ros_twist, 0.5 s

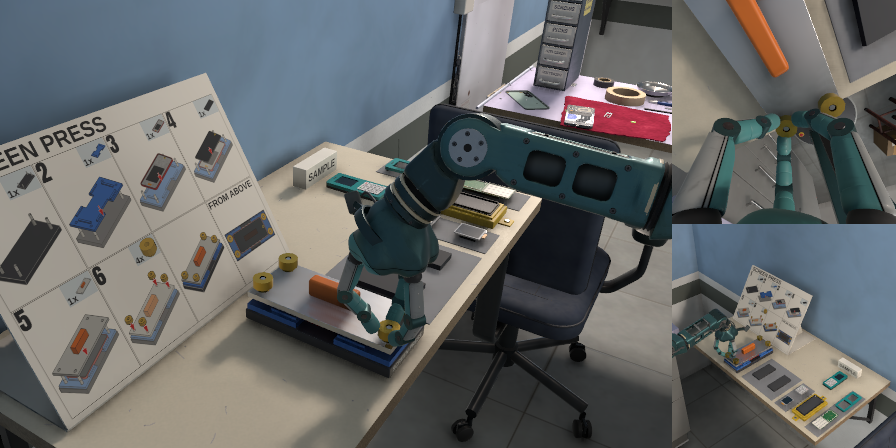R 476 183 904, 1 1 -100, -72 -70 -1, 20, tips 0 -15 150, 17 10 152, -18 11 152. Base. Camera 80 675 1392, 61 -62 -49, -70 -71 3

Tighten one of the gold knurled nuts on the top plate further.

twist: {linear: {x: -0.004, y: -0.003, z: -0.002}, angular: {x: -0.02, y: 0.00, z: 1.67}}
gripper: {position: 0.028}
thumb: {thumb_x: 0.000, thumb_y: -0.016, thumb_z: 0.005}
index: {index_x: 0.023, index_y: 0.012, index_z: 0.007}
middle: {middle_x: -0.023, middle_y: 0.014, middle_z: 0.007}
cmd_vel: {linear: {x: 0.000, y: 0.000}, angular: {z: 0.000}}
